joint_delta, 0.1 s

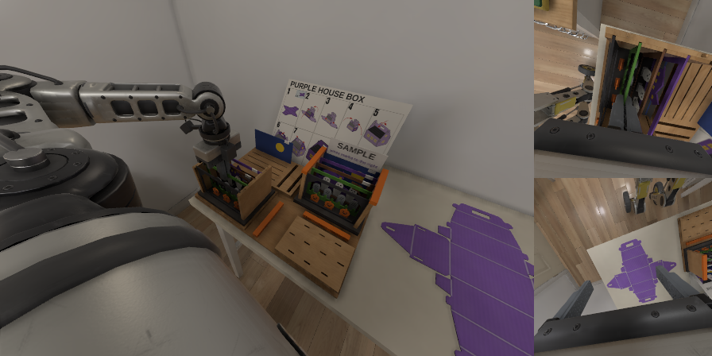R joints -8 131 35 98 -45 103 -151, 342 -316 427, 0 0 -100, 0 100 0, 110. L joints 78 98 -84 128 -93 84 127, 287 396 125, 0 0 -100, 99 12 0, 2. Torso joints 425. Base. Head 43 45. Camera 99 56 481, 52 48 -71, 68 -73 0

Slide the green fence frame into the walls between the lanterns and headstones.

L500500500500500500500512
